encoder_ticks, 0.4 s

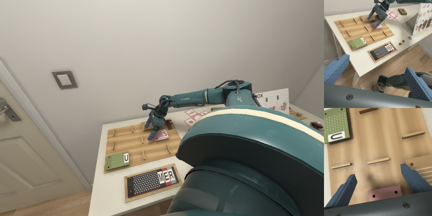R joints 50 80 -73 91 -69 48 -58, 445 -413 61, 29 41 -86, 81 -59 -1, 88. L joints 48 35 -25 130 -85 87 0, 345 49 337, 4 -79 -61, -98 -15 14, 110. Torso joints 449. Base. Camera 83 -70 570, 50 -65 -57, -79 -61 0
2617,2960,1215,3079,1263,2594,1386,88,2599,2442,1766,3525,1079,3041,2047,110,449,0,0,2048

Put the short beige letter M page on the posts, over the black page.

2671,2830,1254,2753,1306,2750,1213,88,2599,2442,1766,3524,1079,3041,2047,110,448,0,0,2048
